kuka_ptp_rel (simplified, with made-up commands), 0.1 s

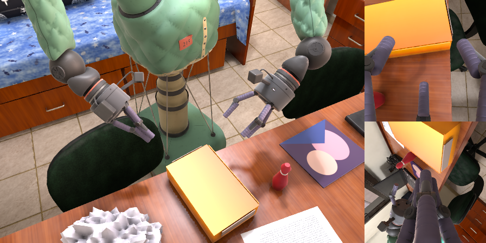R joints 51 15 29 104 87 39 -75, 479 -425 139, 74 31 -60, -50 -34 -79, 2. L joints -16 69 11 57 46 50 84, 606 -238 133, -12 -80 -59, -97 -4 25, 80. Torso joints 251. Camera 872 -630 682, -52 41 -75, 65 76 -3

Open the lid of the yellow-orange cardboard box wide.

R: PTP_REL {A1 0.11, A2 1.04, A3 1.36, A4 -0.98, A5 3.55, A6 1.79, A7 -1.64}
R: GRIP(0.0)
L: PTP_REL {A1 0.10, A2 0.91, A3 0.68, A4 -0.45, A5 3.53, A6 -1.68, A7 0.01}
